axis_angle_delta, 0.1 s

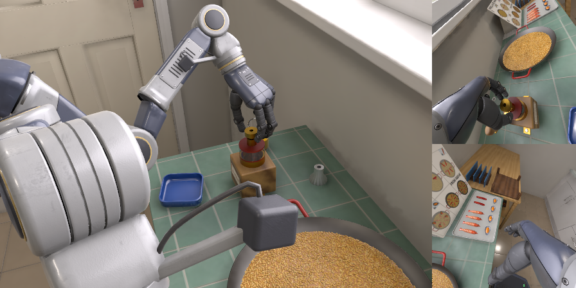R 459 -257 279, 25 18 -95, -2 -98 -19, 96, tips 15 -12 123, 21 106 124, 4 106 125, -13 107 122, -28 104 102. L 536 347 156, 0 1 -100, -71 71 1, 35, tips 15 -22 124, 24 -72 125, 6 -72 125, -10 -40 66, -22 -39 60. Base. Camera 481 -351 633, -3 81 -58, 100 -3 -8

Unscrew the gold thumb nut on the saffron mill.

right position: 0.0 0.0 0.0; rotation: 0.43 -0.88 -0.18 0.1
left position: 0.0 0.0 0.0; rotation: -0.03 -0.01 -1.00 16.2; gripper: 3.5; thumb: 0.0 0.0 0.0; index: 0.0 0.1 0.0; middle: 0.0 0.0 0.0; ring: 0.0 0.0 0.0; little: 0.1 0.0 -0.1
base: 0.0 0.0 0.0
